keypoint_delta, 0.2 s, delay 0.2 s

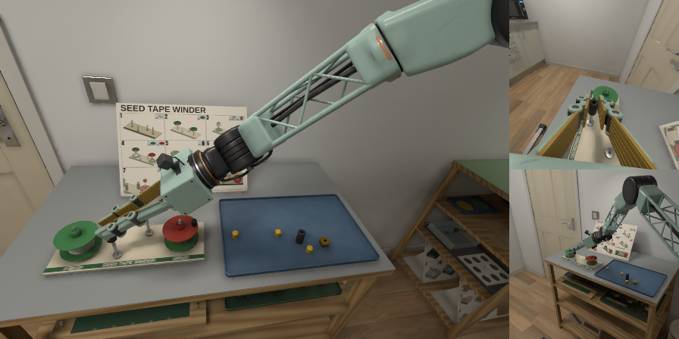R -281 441 373, -81 53 -25, -30 0 96, 19. Base. Camera 560, 6 56 83, 99 -10 0

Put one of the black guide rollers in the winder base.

R500507500495499518506499482 B500500500
